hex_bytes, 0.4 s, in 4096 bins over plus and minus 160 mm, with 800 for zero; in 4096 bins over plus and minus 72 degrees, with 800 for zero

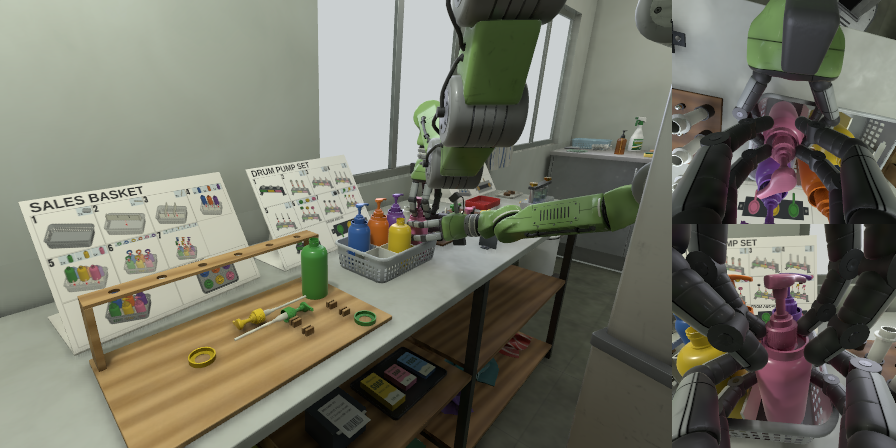R 236 337 1002, -73 24 64, 65 0 76, 46, tips 19 -31 145, 18 30 145, -18 34 146, -18 -36 146. L 249 288 991, 0 100 -1, -58 -1 -81, 22, tips 18 19 147, 18 -19 146, -18 -20 147, -18 20 147. Base. Camera 1276, 0 31 95, 100 0 0

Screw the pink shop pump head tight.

800800800800800800C1A8077F280D80080E80D80080180D8008008007BF89E8078037F6CC9D1D80080080080080080080080D8028007E7802800800800
